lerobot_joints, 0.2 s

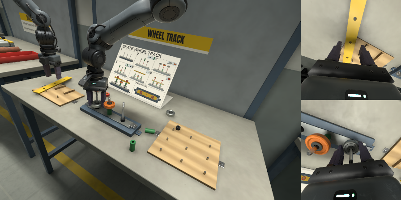R joints 59 -2 -115 78 -60 -25 144, 302 46 897, 0 0 -100, -44 90 0, 47. L joints 68 59 -122 88 -39 -9 -49, 365 429 906, 0 0 -100, 24 -97 0, 56. Torso joints 660. Base. Camera -109 -365 1255, 82 30 -49, 41 -90 14
{"right_j1.pos": 59.0, "right_j2.pos": -1.7, "right_j3.pos": -115.1, "right_j4.pos": 77.9, "right_j5.pos": -59.9, "right_j6.pos": -25.5, "right_j7.pos": 143.5, "right_grip.pos": 50, "left_j1.pos": 68.2, "left_j2.pos": 59.4, "left_j3.pos": -121.9, "left_j4.pos": 87.8, "left_j5.pos": -38.9, "left_j6.pos": -9.5, "left_j7.pos": -48.7, "left_grip.pos": 59, "t1.pos": 659.7, "forward.pos": 0.0, "left.pos": 0.0, "turn_left.pos": 0.0}

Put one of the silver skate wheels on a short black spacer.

{"right_j1.pos": 59.0, "right_j2.pos": -1.7, "right_j3.pos": -115.1, "right_j4.pos": 77.9, "right_j5.pos": -60.0, "right_j6.pos": -25.5, "right_j7.pos": 143.5, "right_grip.pos": 64, "left_j1.pos": 68.2, "left_j2.pos": 59.4, "left_j3.pos": -121.9, "left_j4.pos": 87.8, "left_j5.pos": -38.9, "left_j6.pos": -9.5, "left_j7.pos": -48.7, "left_grip.pos": 59, "t1.pos": 659.7, "forward.pos": 0.1, "left.pos": 0.0, "turn_left.pos": 0.0}
